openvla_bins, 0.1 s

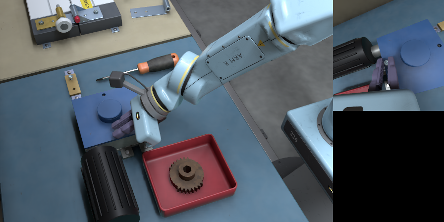R -100 33 773, -77 49 40, -18 -77 61, 10. Camera 698, 0 -62 -78

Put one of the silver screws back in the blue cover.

128 129 129 128 128 128 23
